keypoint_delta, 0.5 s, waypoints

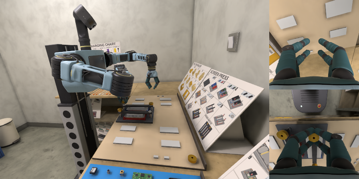R -105 324 801, 0 100 1, 20 -1 98, 0, tips 20 -6 130, 19 8 130, -19 7 130, -19 -8 130. L 121 281 953, 0 100 1, -90 -1 43, 21, tips 19 19 131, 19 -19 131, -19 -19 131, -19 19 131. Base. Camera 410, -3 29 96, 100 9 0

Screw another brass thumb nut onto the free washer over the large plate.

R500509500t499506497i500491496m500488495r500511496 L500500500t500500501i500500500m500500500r500500500
